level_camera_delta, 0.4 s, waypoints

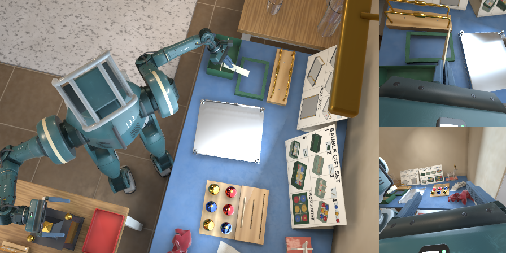R -463 1395 122, 100 7 -5, -4 -6 -100, 110. L 195 1643 868, 61 74 -30, -45 0 -89, 2. Base. Camera 1802, 0 95 32, 100 0 0

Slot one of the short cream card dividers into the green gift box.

R500500500 L443506579500479500498 B500500500
